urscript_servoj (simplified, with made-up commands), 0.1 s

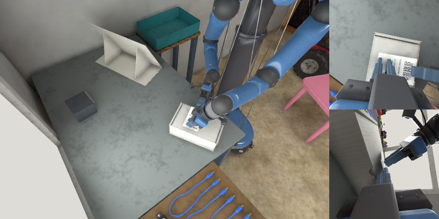R joints -1 -40 134 -61 -23 -28, 401 -285 947, 94 -32 -14, 13 -5 99, 0. L joints -45 51 56 25 -93 -59, 487 -318 952, -15 -44 -88, -95 31 0, 14. Torso joints 630. Base. Camera 976 -380 1720, -58 -7 -81, -12 99 0
right: servoj([-0.0257, -0.7066, 2.3405, -1.0606, -0.4082, -0.4915])
right: rq_move(254)
left: servoj([-0.7797, 0.8830, 0.9823, 0.4334, -1.6275, -1.0319])
left: rq_move(217)
set_torso([0.630])
set_base([0.000, 0.000, 0.0000])

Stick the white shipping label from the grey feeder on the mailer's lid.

right: servoj([-0.0259, -0.7054, 2.3413, -1.0548, -0.4098, -0.4973])
right: rq_move(255)
left: servoj([-0.7804, 0.8757, 0.9652, 0.4320, -1.6046, -1.0416])
set_base([0.000, 0.000, 0.0003])
